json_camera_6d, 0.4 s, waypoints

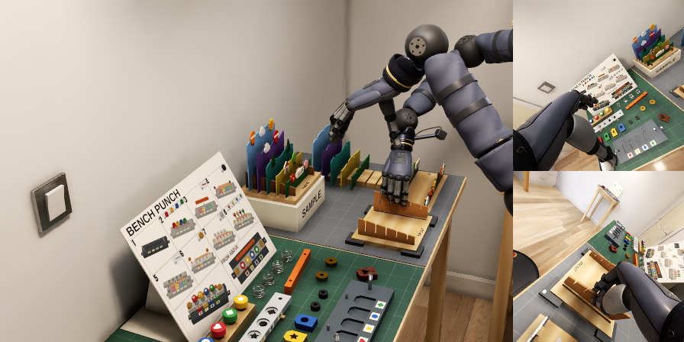R 402 81 1811, 4 93 36, -32 35 -88, 0, tips 15 38 124, 21 53 126, 4 52 124, -12 51 121, -27 49 109. L 215 -63 1274, 4 90 43, 89 16 -42, 96, tips 15 12 123, 21 -106 124, 4 -106 125, -13 -107 122, -28 -104 102. Base. Camera 929, -4 -90 -43
{"right": {"position": [0.402, 0.081, 1.811], "rotation": [0.946, 0.078, -0.316, -0.322, 0.350, -0.879], "gripper": 0.000, "thumb": [0.015, 0.038, 0.124], "index": [0.021, 0.053, 0.126], "middle": [0.004, 0.052, 0.124], "ring": [-0.012, 0.051, 0.121], "little": [-0.027, 0.049, 0.109]}, "left": {"position": [0.215, -0.063, 1.274], "rotation": [0.447, -0.401, 0.800, 0.893, 0.156, -0.421], "gripper": 0.096, "thumb": [0.015, 0.012, 0.123], "index": [0.021, -0.106, 0.124], "middle": [0.004, -0.106, 0.125], "ring": [-0.013, -0.107, 0.122], "little": [-0.028, -0.104, 0.102]}, "base": [0.000, 0.000, 0.000]}

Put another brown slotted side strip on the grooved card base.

{"right": {"position": [0.401, 0.089, 1.814], "rotation": [0.946, 0.080, -0.315, -0.322, 0.350, -0.879], "gripper": 0.000, "thumb": [0.014, 0.049, 0.121], "index": [0.020, 0.047, 0.123], "middle": [0.004, 0.051, 0.124], "ring": [-0.012, 0.050, 0.121], "little": [-0.028, 0.050, 0.110]}, "left": {"position": [0.215, -0.062, 1.274], "rotation": [0.447, -0.401, 0.800, 0.893, 0.156, -0.421], "gripper": 0.096, "thumb": [0.015, 0.012, 0.123], "index": [0.021, -0.106, 0.124], "middle": [0.004, -0.106, 0.125], "ring": [-0.013, -0.107, 0.122], "little": [-0.028, -0.104, 0.102]}, "base": [0.000, 0.000, 0.000]}
